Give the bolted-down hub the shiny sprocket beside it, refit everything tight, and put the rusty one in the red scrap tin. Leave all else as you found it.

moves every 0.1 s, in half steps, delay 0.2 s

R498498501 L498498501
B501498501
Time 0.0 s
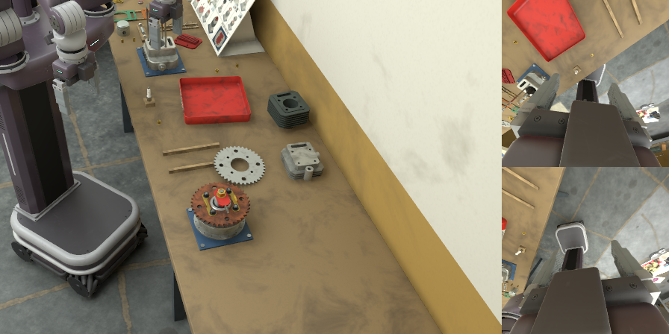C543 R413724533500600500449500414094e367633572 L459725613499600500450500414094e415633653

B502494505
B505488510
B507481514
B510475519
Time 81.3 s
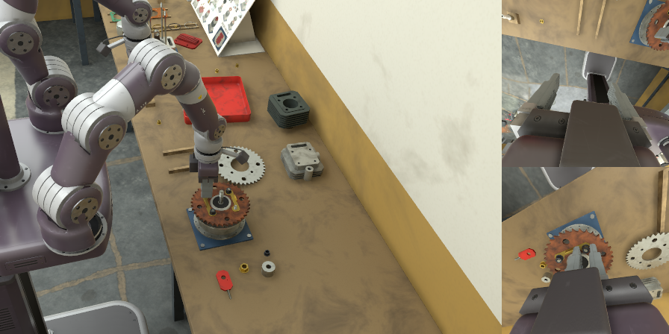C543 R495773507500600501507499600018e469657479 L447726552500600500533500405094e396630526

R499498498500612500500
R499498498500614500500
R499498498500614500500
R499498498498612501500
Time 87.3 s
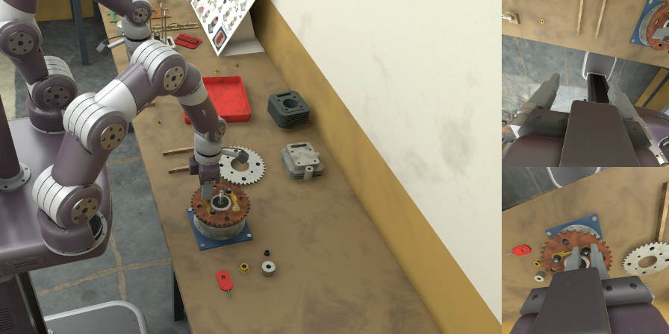C543 R495775507500600500476500597018e469659480 L447726552500600500532500405094e396630526

R499496498
R499490498
R499486498502506499500
R499488498502530499500
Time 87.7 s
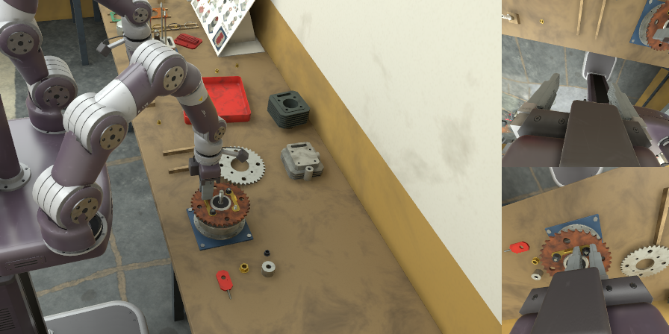C543 R495773507500600500476500597018e469658480 L447726552500600500532500405094e396630526

R499494498500556500500
R499498498498584501500
R500500500498604501500
R500500500500610500500
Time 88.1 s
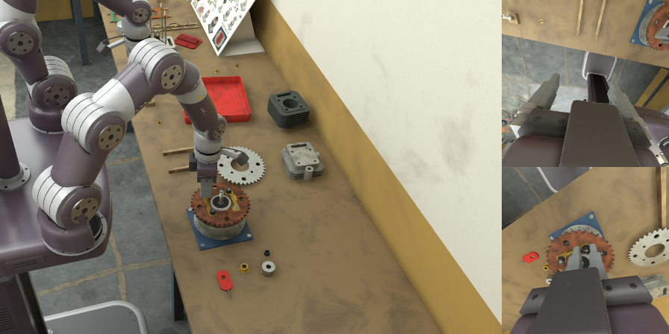C543 R495772507500600500516500599018e469657479 L447726552500600500533500405094e396630526

R499498498500612500500
R496498497500612500500
R497498499500614500500
R499498498498614501500
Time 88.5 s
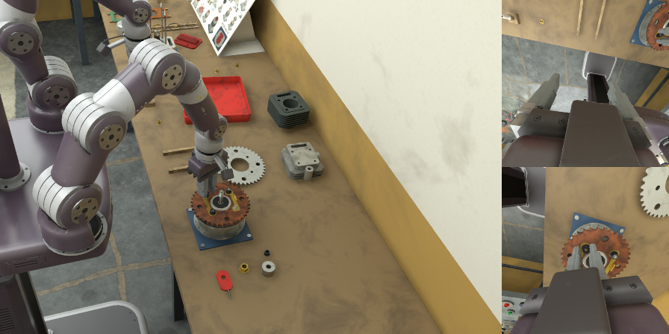C543 R495773507500600501585500553018e469657479 L447726552500600500533500405094e396630526

R499500498498612501500
R499500498500612500500
R499498498500612500500
R499498498500612500500
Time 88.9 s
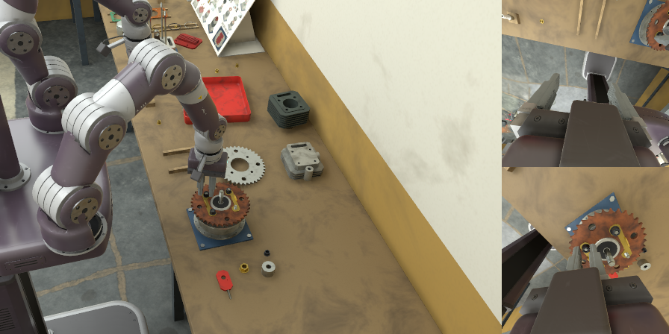C543 R495773507500600501592501460018e469657479 L447726552500600500533500405094e396630526

R499498498500612500500
R497498499500614500500
R497500499498614501500
R499500498498612501500
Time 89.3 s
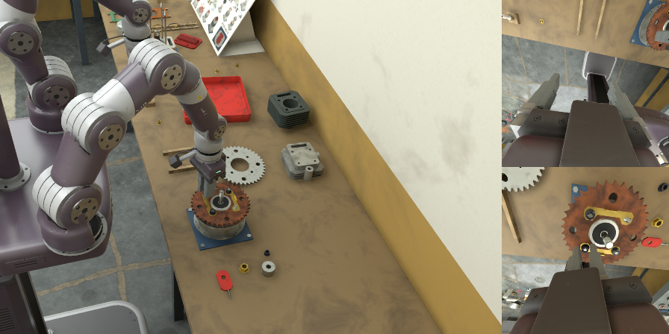C543 R495773507500600501540501408018e469657479 L447726552500600500533500405094e396630526

R499498498500612500500
R499498498500612500500
R499498498500612500500
R499498498500614500500
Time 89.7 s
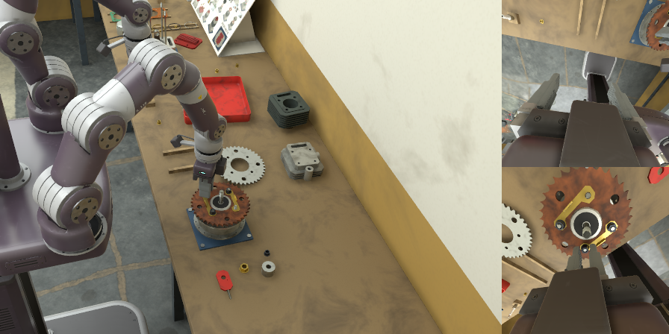C543 R495773507500600500448500415018e469657479 L447726552500600500533500405094e396630526

R499498498500614500500
R499500498499612498500
R499500498499608498500
R497498499500592500500
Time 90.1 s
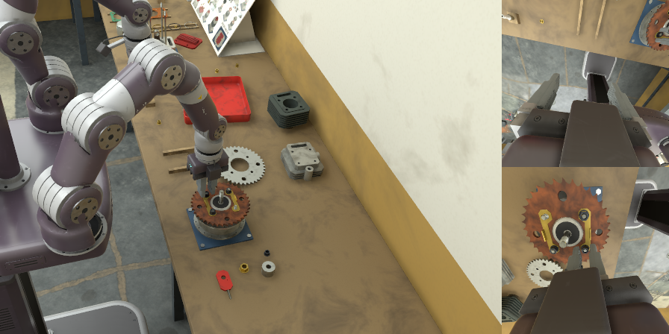C543 R495773507500600500403500474018e469657479 L447726552500600500533500405094e396630526

R497498499500570500500
R499506498500540500500
R499512498
R499508498
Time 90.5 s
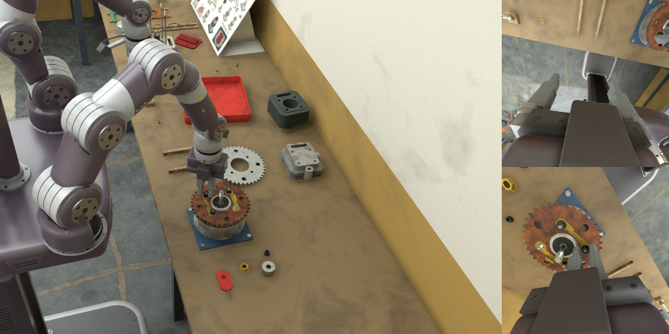C543 R495773507500600500404500527018e469658479 L447726552500600500533500405094e396630526

hold
hold
R499498498500500500482
hold
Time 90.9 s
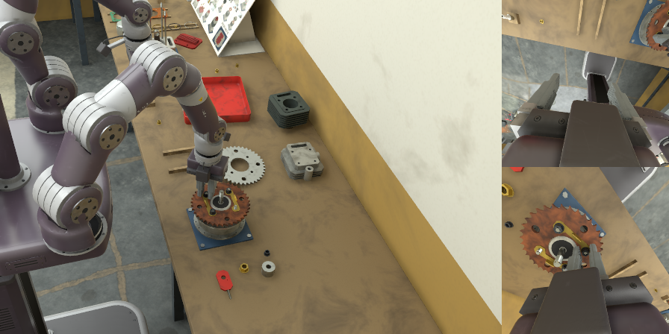C543 R495775507500600500404500527016e469659480 L447726552500600500533500405094e396630526

hold
hold
R497498499500496500500
R497498499500474500500
R497498499502446499500
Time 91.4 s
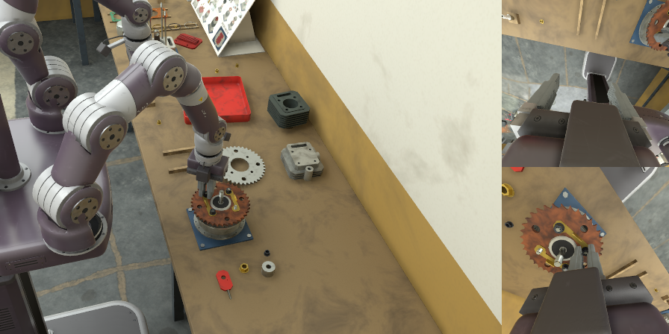C543 R495775507500600500404500526012e469659480 L447726552500600500533500405094e396630526

R497498499502418499500
R497498499500398500500
R496498497500390500500
R496498497501388502500
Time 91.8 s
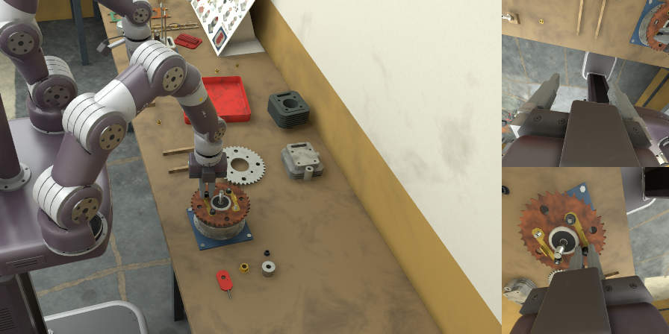C543 R495775507500600500405500469012e469659480 L447726552500600500532500405094e396630526

R496498497501386502500
R496498497500386500500
R496498497500388500500
R496498497501388502500
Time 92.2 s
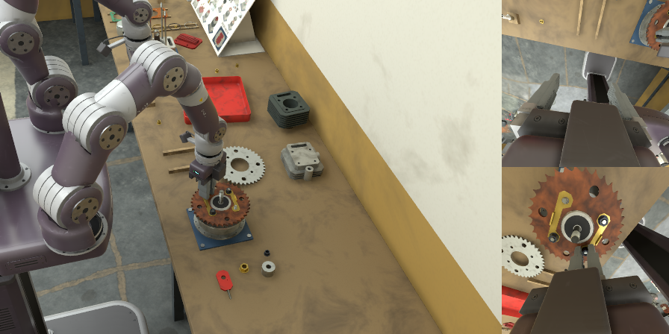C543 R496774507500600501462501408012e469659480 L447726552500600500533500405094e396630526

R495498496501386502500
R495498496500388500500
R495498496500388500500
R495498496500386500500
